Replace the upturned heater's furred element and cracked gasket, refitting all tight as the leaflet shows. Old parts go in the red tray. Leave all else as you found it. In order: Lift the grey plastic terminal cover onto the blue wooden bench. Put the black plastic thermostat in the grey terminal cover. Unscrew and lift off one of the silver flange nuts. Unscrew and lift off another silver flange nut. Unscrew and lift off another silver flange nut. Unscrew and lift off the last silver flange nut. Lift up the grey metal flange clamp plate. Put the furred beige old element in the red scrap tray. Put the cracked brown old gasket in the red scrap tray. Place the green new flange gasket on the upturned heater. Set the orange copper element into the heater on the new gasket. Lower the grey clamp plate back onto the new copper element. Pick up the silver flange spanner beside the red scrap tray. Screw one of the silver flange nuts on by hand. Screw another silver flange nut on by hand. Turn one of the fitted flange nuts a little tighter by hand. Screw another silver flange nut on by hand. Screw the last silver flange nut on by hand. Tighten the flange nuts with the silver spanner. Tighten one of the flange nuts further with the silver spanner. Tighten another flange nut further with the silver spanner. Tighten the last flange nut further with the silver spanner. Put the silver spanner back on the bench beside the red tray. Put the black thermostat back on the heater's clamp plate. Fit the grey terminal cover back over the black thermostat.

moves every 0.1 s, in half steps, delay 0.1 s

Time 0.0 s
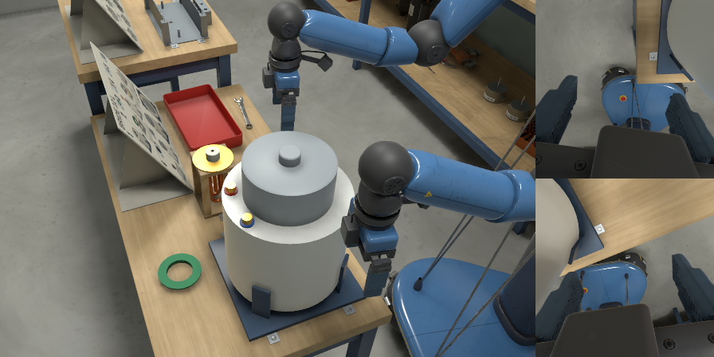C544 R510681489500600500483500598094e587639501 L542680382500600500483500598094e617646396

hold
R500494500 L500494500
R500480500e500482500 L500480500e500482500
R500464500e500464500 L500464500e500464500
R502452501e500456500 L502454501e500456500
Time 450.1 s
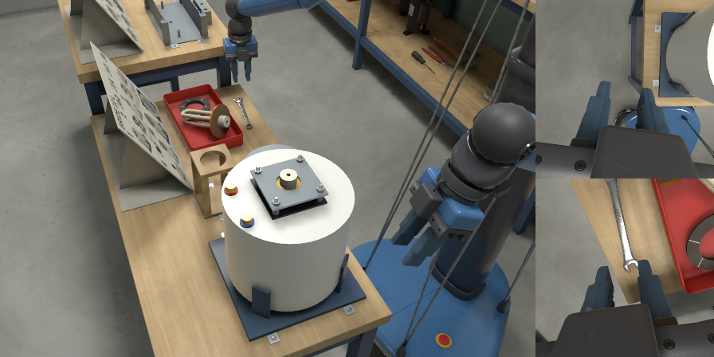C544 R481719584501600500402501479028e542622549 L553655371463593491477500597030e631637420

R514484394500546500500
R516486386500548500500
R516486386500548500500
R516486388498548500500
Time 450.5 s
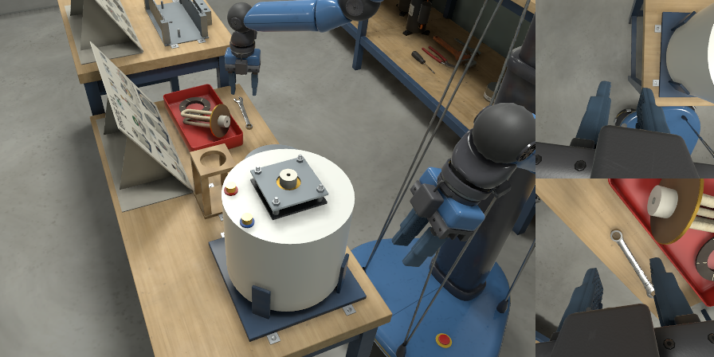C544 R484716561500600501401500512058e555632535 L553655371463593491477500597030e631637420

R516486388498548500500
R516486386498550500500
R515484384498550500500
R517484384500548500500
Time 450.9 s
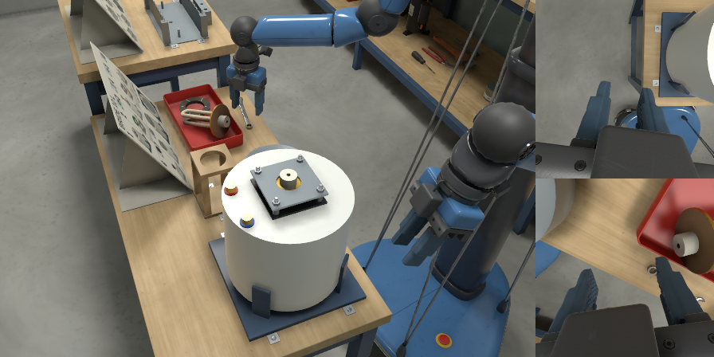C544 R488712537500600501412500548062e565636526 L553655371463593491477500597030e631637420

R517486386500548500500
R516486386498550500500
R516484386498550500500
R514488398498544498500
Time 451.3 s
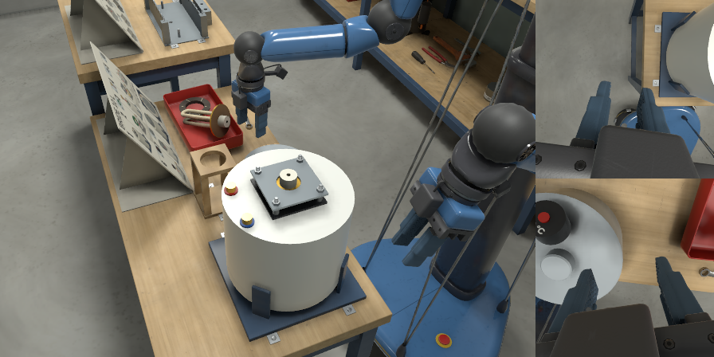C544 R491709511500600501436499577062e569637520 L553655371463593491477500597030e631637420

R510492416498538498500
R507502442498528500500
R505516470
R502518488
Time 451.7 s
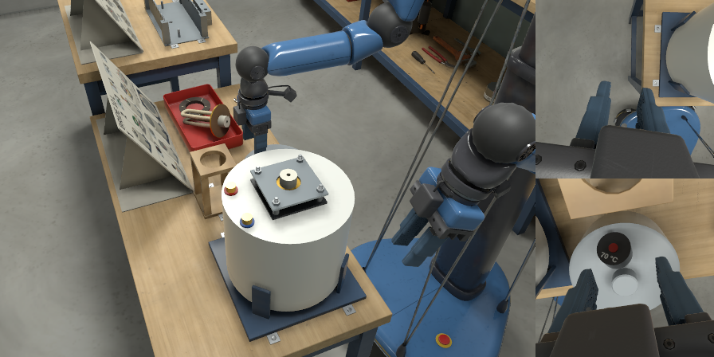C544 R493708493500600501460500592062e568637516 L553655371463593491477500597030e631637420

R500508496
hold
hold
R500502500500498500496
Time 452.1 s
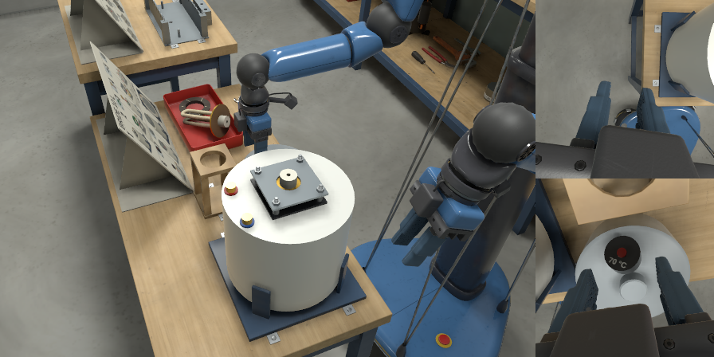C544 R494710491501600500461500592062e568636516 L553655371463593491477500597030e631637420

R500524498500492500500
R500548496500488502500
R500554498500492502500
R500548500
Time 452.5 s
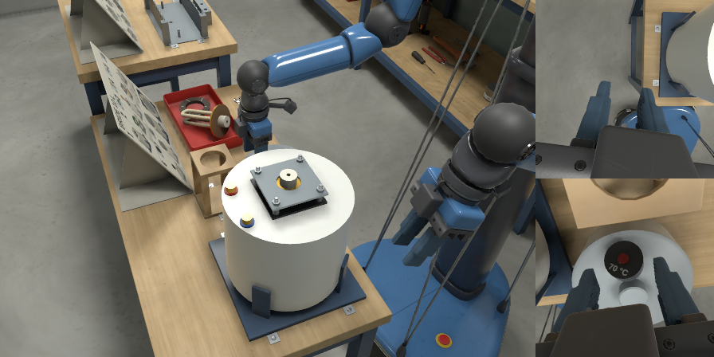C544 R494716491500600500456500590058e567636515 L553655371463593491477500597030e631637420

R500528500
R500510500
hold
hold
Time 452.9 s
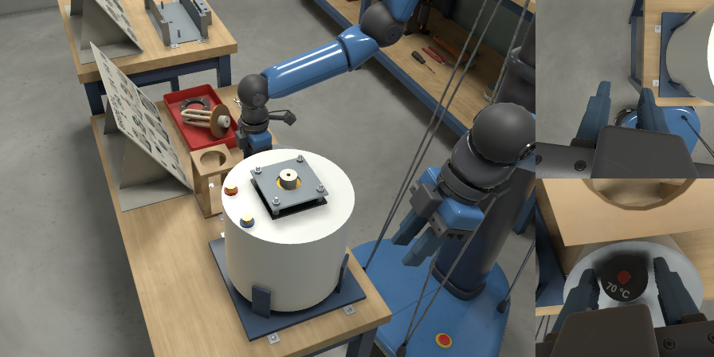C544 R494723491500600500455500589058e564635514 L553655371463593491477500597030e631637420

R500500500500500500496
R500500500
hold
hold
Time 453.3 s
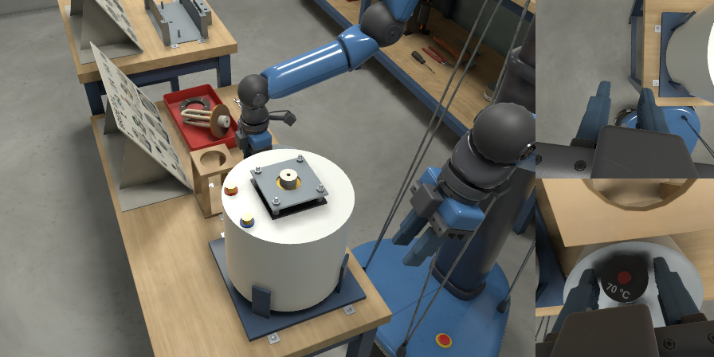C544 R493723491500600500455500589058e564635514 L553655371463593491477500597030e631637420

hold
R502498500500500500496
hold
R500500500500500500496
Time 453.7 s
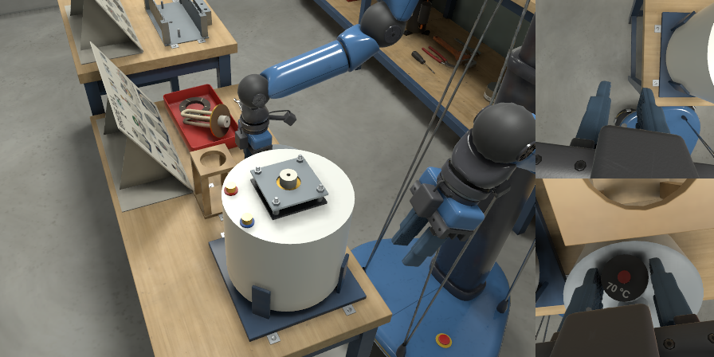C544 R494723491500600500455500589050e564635514 L553655371463593491477500597030e631637420

hold
R500500500500500500496
hold
R500500500500500500496
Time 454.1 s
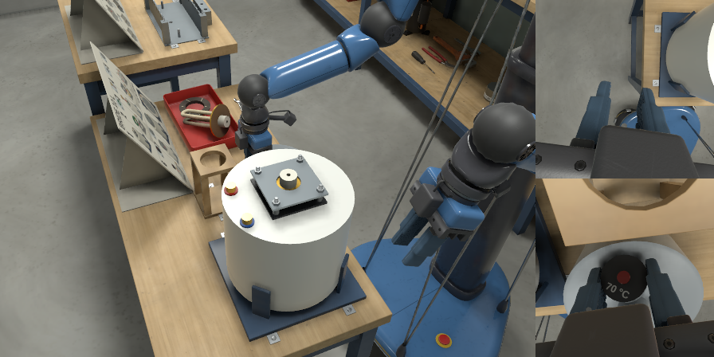C544 R494723491500600500455500589043e564635514 L553655371463593491477500597030e631637420

hold
R500500500500500500496
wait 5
R498500500
hold
R500500500
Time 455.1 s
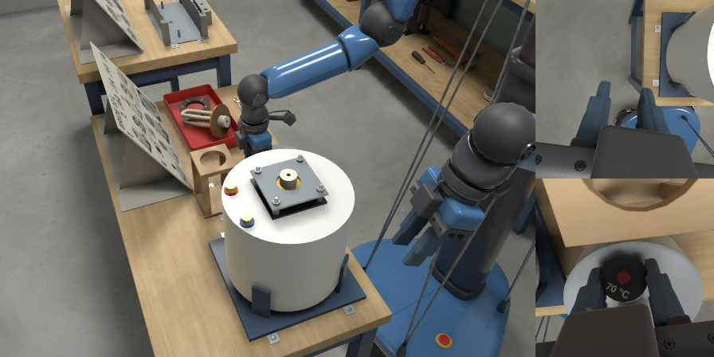C544 R493723491500600500455500589042e564635514 L553655371463593491477500597030e631637420

hold
R500496500
R502476498
R502450494498498500500
R504430484492494506500
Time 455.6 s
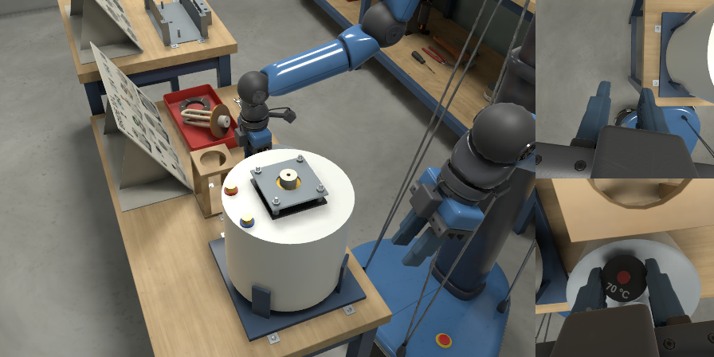C544 R494719490500600500455500589042e565636515 L553655371463593491477500597030e631637420

R505418474484490512500
R509404468480486516500
R509392462480486518500
R509390454480484520500
